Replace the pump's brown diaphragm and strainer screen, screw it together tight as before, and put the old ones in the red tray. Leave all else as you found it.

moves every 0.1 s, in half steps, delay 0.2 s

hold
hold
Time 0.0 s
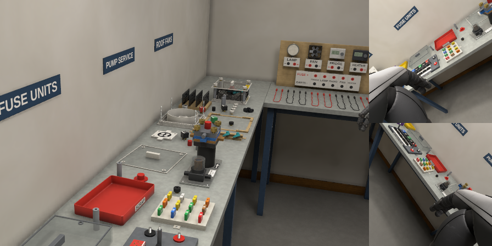C519 R666614589500600500400500498096t515488623i523605624m506606625e738570646 L644586503500600500600500502096t515512623i523394624m506394625e676547431

Li501500500
Li502500500m501500500
Li502500500m502500500
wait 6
Ri501500500
Ri502500500m501500500
Rm502500500
Rm502500500
hold
Ri501500500
hold
Li501502501
R497494503500506500500 L501498492500504500500t500495501i501509501m500506500
R492486506500516500500 L503496478500512500500t500489501i500514501m500512500
R483472511500530500500 L507490456500524500500t500488501i500512500m500512500
R475460517500544500500 L509486436500536500500t500487500i500510500m500512500
R469450521500554500500 L511482419500544500500t500488500i500511500m500512500
R466442526502562501500e419536458 L512482409500550500500t500488500i500511500m500512500
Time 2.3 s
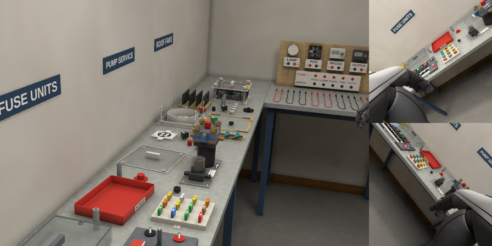C519 R664611590500600500400500509096t515488623i524605624m506606625e735573645 L644585499500600500600500493081t515502624i524408626m506404625e679547424

R468446525503560499500e416510467 L513482413500548500500t500488500i500511500m500512500
R472454520501550498500e425476485 L511484430500540500500t500489500i500512500m500512500
R476462515500542500500e435430510 L509488442500534500500t500490500i500506500m500511500
R480466516502538501500e444396523 L508488446501532498500t500492500i500505500m500505500
R481464519502538501500e454386522 L506488445501530498500t500497500m500503500
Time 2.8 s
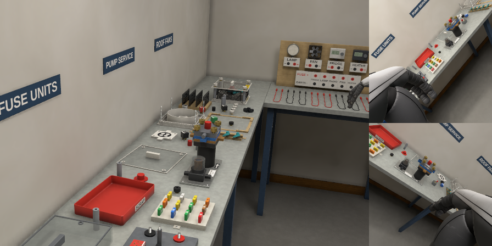C519 R656598596500600499417500556096t515488623i524605624m506606625e717577637 L648581477499600500589501455045t515484624i524425626m506423625e698545400

R479464518500540500500e460394512 L506488445500530500500t500501500
R479464518498540499500e464404500 L508490446498530499500t500491498i499506499m500506499
R477462518498542499500e468408495 L507490441498532499500t500498500i500500499m501501500
R475456519500546500500e465404484 L508486433500538500500i500499500
R475458519502542501500e470420481 L509486436500536500500
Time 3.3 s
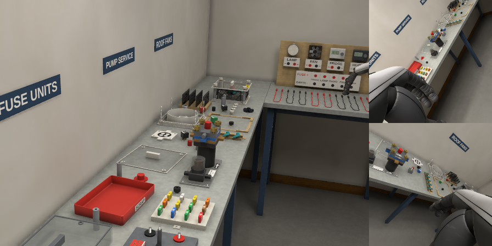C519 R651589600500600500442500581096t515488623i524605624m506606625e705551640 L650577463500600500573500432030t515477624i524431626m506431625e711543390

R482466515502532501500e480444485 L508490452500528500500m500499500
R490480509500520500500e491466490 L505496472498516499500e508498496
Le505496498
L501500498
L500498500500500500500
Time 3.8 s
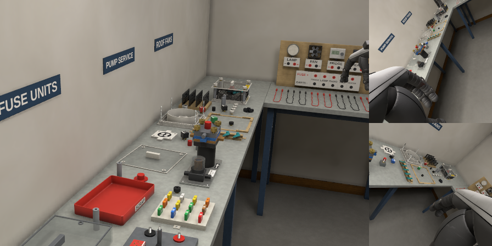C519 R646580604500600500471500596096t515488623i524605624m506606625e699533637 L652575450500600500553500415030t515476624i524430625m507430625e718542387

hold
R498502499 L500502500
R498508499e498512499 L500510500e497518501
R500522500e497526501 L500522500e493540502
R500536500e497538501 L498538499e490558503
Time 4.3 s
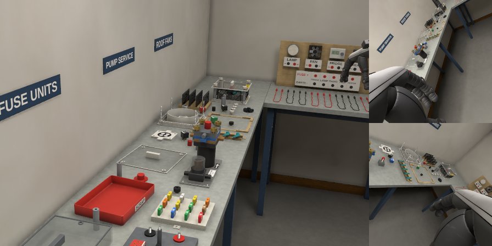C519 R646580604500600500471500596096t515488623i524605624m506606625e699532637 L652575449500600500552500415030t515476624i524430625m507430625e718542387

R497548501e497544503 L497548501e493566502
R497554501e495544502 L499554502e495564502
R500548500e495540502 L500546500e496554501
R500542500e495538502 L500542500e494552500
R500544500e495540502 L500544500e494556500
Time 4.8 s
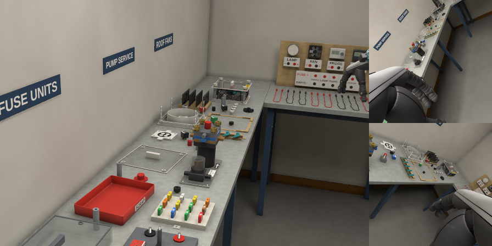C519 R645591604500600500471500596096t515488623i524605624m506606625e698542637 L652586449500600500552500415030t515476624i524430625m507430625e717556387

R500546500e495544502 L500548500e494558500
R500544500e495544502 L500544500e494556500
R500542500e495542502 L500542500e494554500
R502542501e495540502 L500542500e494556500
R502538501e495538502 L500538500e491556501
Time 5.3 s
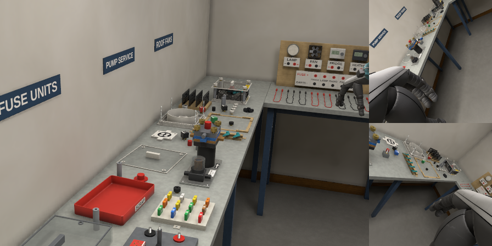C519 R645603604500600500471500596096t515488623i524605624m506606625e697553638 L652598449500600500552500415030t515476624i524430625m507430625e716571387

R500524500e497532503 L502526501e489550501
R500508500 Le493530502
hold
hold
hold
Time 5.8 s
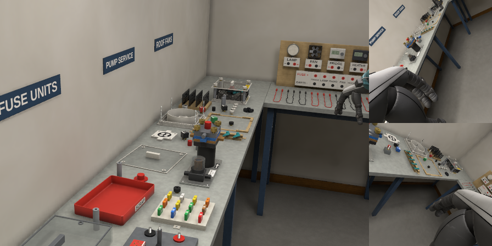C519 R645609604500600500471500596096t515488623i524605624m506606625e696561639 L652604449500600500552500415030t515476624i524430625m507430625e714584387

L498502499
hold
B501499500
B504496498
R500502500 B508491497
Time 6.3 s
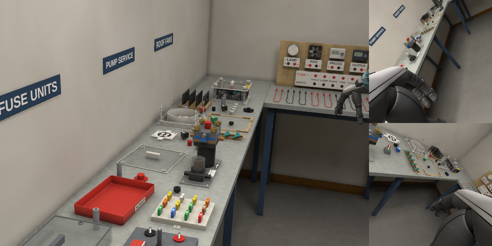C519 R646609604500600500471500596096t515488623i524605624m506606625e696561639 L652604449500600500552500415030t515476624i524430625m507430625e714584387

B513485495
B518480494
B522476492
B525472490
B529468489
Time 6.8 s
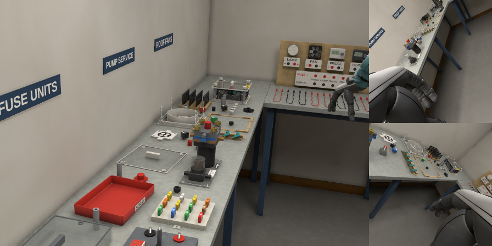C519 R640609613500600500473500596096t515488623i524605624m506606625e692561645 L644604458500600500551500414030t515476624i524430625m507430625e707584394

B532464488
B535461487
B538458485
B541454484
B543452484
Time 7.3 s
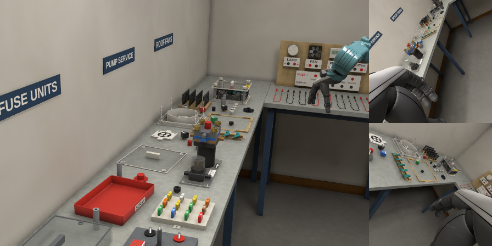C519 R627609638500600500477500597096t515488623i524605624m506606625e681561666 L624604483500600500547500412030t515476624i524430625m507430625e684584414

B545450483
B546449483
B547447482
B547447482
B547447482
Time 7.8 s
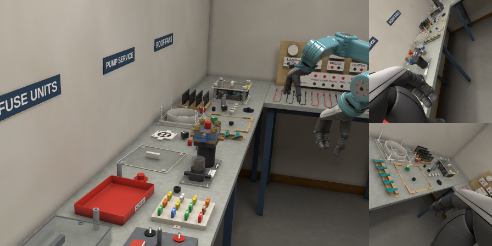C519 R610609673500600500484500599096t515488623i524605624m506606625e666561697 L597604519500600500541500409030t515476624i524430625m507430625e654584445

B547447482
B546447482
B545449483
B544451484
B543453484
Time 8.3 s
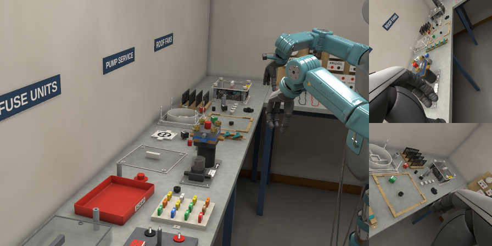C519 R596609712500600500491500600096t515488623i524605624m506606625e653561733 L571604559500600500535500406030t515476624i524430625m507430625e623584482

B540455484
B537458486
B534461487
B531465488
B528469489
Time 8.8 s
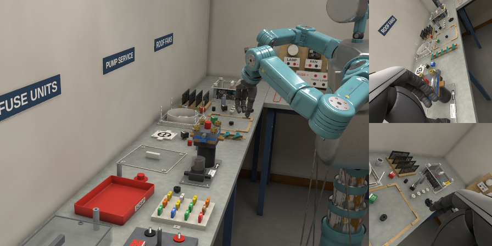C519 R585610746500600500497500600096t515488623i524605624m506606625e643561764 L551604595500600500529500404030t515476624i524430625m507430625e597584516

B525474491
B521478493
B516482494
B511487495
B507492497
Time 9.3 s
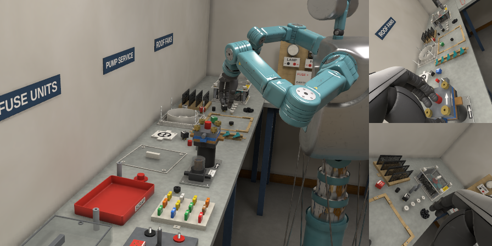C519 R579610767500600500500500600096t515488623i524605624m506606625e637561784 L540604617500600500526500403030t515476624i524430625m507430625e582584538

hold
hold
hold
hold
hold
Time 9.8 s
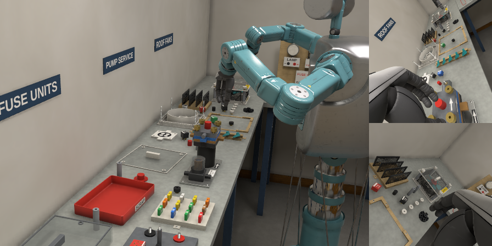C519 R578609771500600500501500600096t515488623i524605624m506606625e636561789 L538604621500600500525500403030t515476624i524430625m507430625e579584543

hold
hold
L499502502500512500500
L497504503500526500500
L494508504500544500500
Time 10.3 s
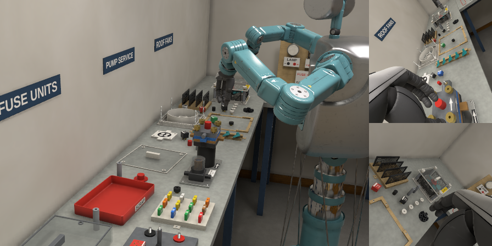C519 R578609771500600500501500600096t515488623i524605624m506606625e636561789 L538604621500600500524500403030t515476624i524430625m507430625e579584543

L492510506500560500500
L491512508500574500500
L490514509500580500500
L492516510500584500500
L492518512500584500500e451496568
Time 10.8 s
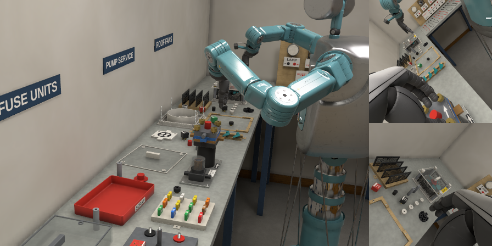C519 R578609771500600500501500600096t515488623i524605624m506606625e636561789 L537607623500600500474500403030t515476624i524430625m507430625e572588552

L490518511499584502500e457472557
L490520509499584502500e458456555
L490522509499584502500e463450553
L490522509499584502500e469450553
L490524509500584500500e473446554
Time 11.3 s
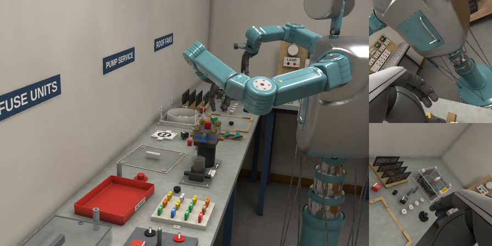C519 R578609771500600500501500600096t515488623i524605624m506606625e636561789 L534612625501600500414501449030t515476624i524430625m507430625e559585568

L491528508500582500500e477442554
L492532506500572500500e484452547
L494534506499562502500e488466542
L496536505499544502500e492482531
L497532503500526500500e495490520
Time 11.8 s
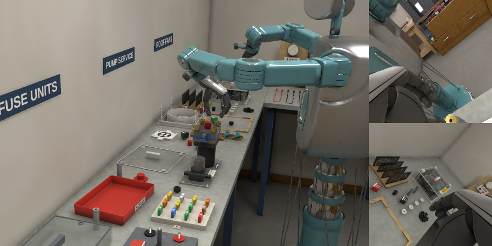C519 R578609771500600500501500600096t515488623i524605624m506606625e636561789 L532619627501600500402501517030t515476624i524430625m507430625e553571582

L498518499500512500500e499494508
L500506500e503496499
hold
hold
hold
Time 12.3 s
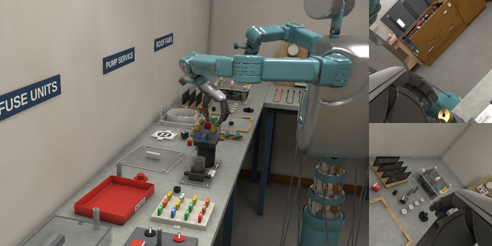C519 R578609771500600500501500600096t515488623i524605624m506606625e636561789 L531624628500600500406500534030t515476624i524430625m507430625e552568586

L500518500e499502502
L501536498t500497500i500503500m500503500e499500504
L500542500t500495500i500505500m500505500e498508506
L500536500t500495500i500505500m500505500e499514504
L502522501t500495500i500506500m500505500e499512502
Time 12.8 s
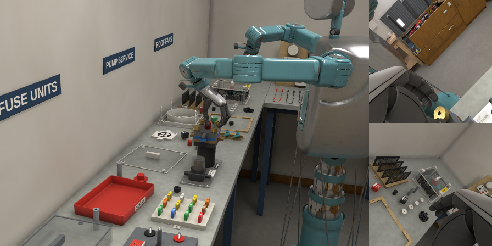C519 R578609771500600500501500600096t515488623i524605624m506606625e636561789 L531629628500600499406500534027t515474625i524432626m507432625e551568587

L500508500502500501500t500500499i500503500m500502500e501502498
Lt500492498i500503499m500503499
Lt502480493i499508496m499508496
Lt503470489i498513495m499513494
Lt503472488i498513495
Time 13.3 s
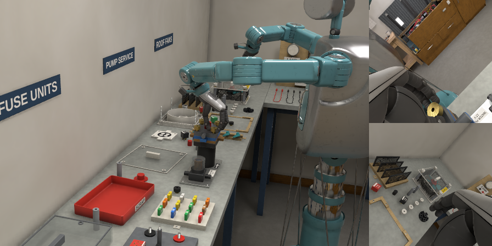C519 R578609771500600500501500600096t515488623i524605624m506606625e636561789 L531633628500600500406500534018t515470624i524437625m507437625e551570587

Lt503472488i497514495m499513494
Lt504475490i498513496m499511495
L503498499500492500500t504473489i498515495m500513494
L503498499500452500500i498515495
L501500498500410500500e514504448
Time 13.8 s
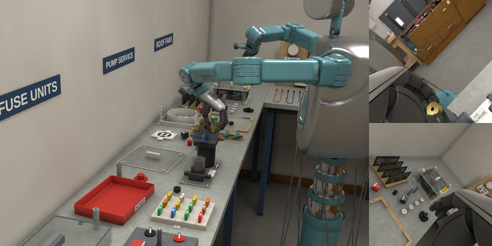C519 R578609771500600500501500600096t515488623i524605624m506606625e636561789 L531633628500600500406500534015t515468624i524437625m505438624e551570587

L501500498500388500500m499512495
L501498498500384500500
L503500499501384498500e538500407
L503500499503384499500
L503498499502382501500
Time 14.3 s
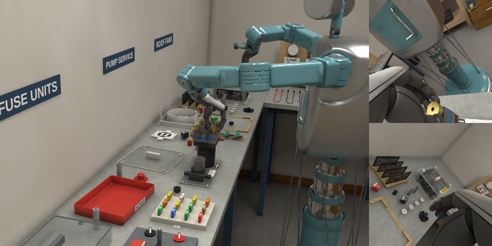C519 R578609771500600500501500600096t515488623i524605624m506606625e636561789 L531633628499600499412499453015t514468624i524438625m507438624e555572574

L503500499500384500500e559488414
L503500499503392499500
L503500499502400501500t506472489e548478447
L502500501502410501500
L502500501502420501500
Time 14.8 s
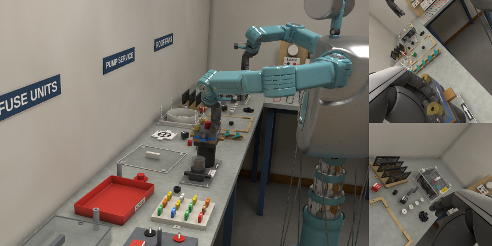C519 R578609771500600500501500600096t515488623i524605624m506606625e636561789 L532633628500600499493499400015t514468624i524438625m507438625e569569552

L501500503501426498500e515484486
L501502503499428496500
L501500503499428497500m499514493
L501500503500426500500
L501500503500422500500
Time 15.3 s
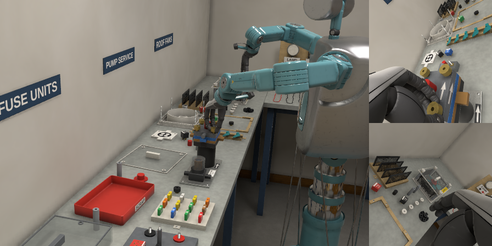C519 R578609771500600500501500600096t515488623i524605624m506606625e636561789 L532633628500600500558500419015t515468624i524438625m506437625e576565545

L501500503500408500500e464500536
L501500503500396500500
L501500504500388500500e432490580
L499500504500384500500
L499498504498384499500
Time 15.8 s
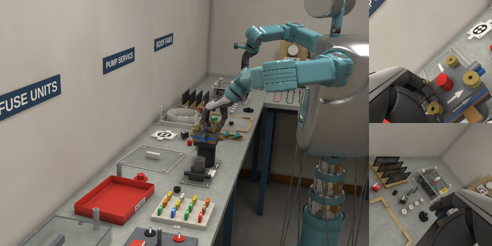C519 R578609771500600500501500600096t515488623i524605624m506606625e636560789 L532633628500600501599500487015t515468624i524437625m506438624e569566552

L499498502498384499500e449508607
L499500502498384499500e459490600
L499500502496390499500t504478492i498511496m499509496e471464598
L499498502496422499500t501492498i499504499m500503499
L499498502498458499500t500501500i500499500m500499500
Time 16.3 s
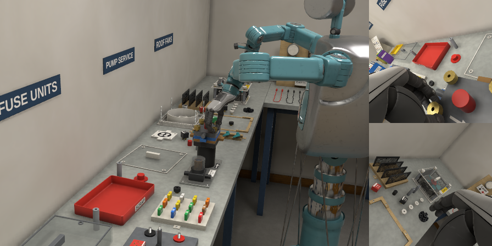C519 R578609771500600500501500600096t515488623i524605624m506606625e636561789 L532633628500600501562499579015t515468624i524438625m506438624e555565576

L500500500500484500500t500501500i500499500
Lt500501500i500498500m500499500
Lt501501500i500498500m500498500
Lt501505500i500495500m500495500
Lt501506500i500496500m500494500
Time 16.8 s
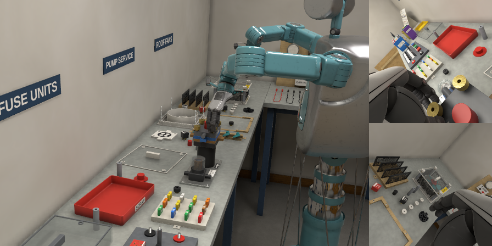C519 R578609771500600500501500600096t515488623i524605624m506606625e636561789 L532633628499600500538500593021t514471624i524435625m506436625e552562585

Lt500504500m500497500
L500498500500524500500t500501500
L500498500500568500500e512480466
L501498498500602500500
L503498499500614500500
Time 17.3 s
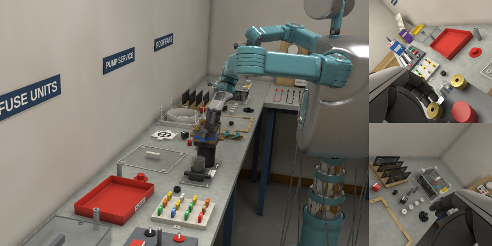C519 R578610771500600500501500600096t515488623i524605624m506606625e636561789 L531633628500600500549500587030t515476624i524431625m506431625e553562584

L503496499500614500500e543488407
L503498499500614500500
L502498501501616498500
L501500498501616498500
L499500497500606500500
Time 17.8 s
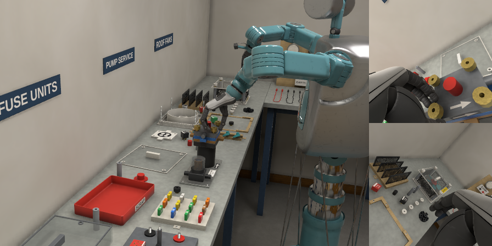C519 R578609771500600500501500600096t515488623i524605624m506606625e636561789 L532632628500600500600500503030t515476624i524431625m506431625e562558563

L499500497502592501500
L498500499502582501500
L498500499500574500500
L498498499500570500500e503500499
L498498499500566500500e494516500
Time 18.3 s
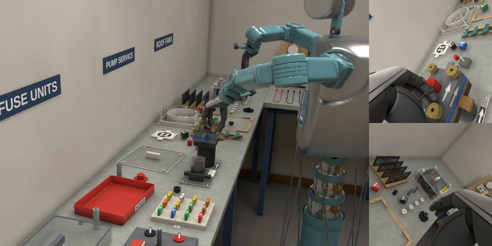C519 R578609771500600500501500600096t515488623i524605624m506606625e636561789 L532632628500600500567499425030t515476624i524431625m506431625e575561547

L499502497500568500500
L500502500500576500500m501498501
L503500503500582500500
L504502506501592498500m501495502
L502502505499604497500m501495502
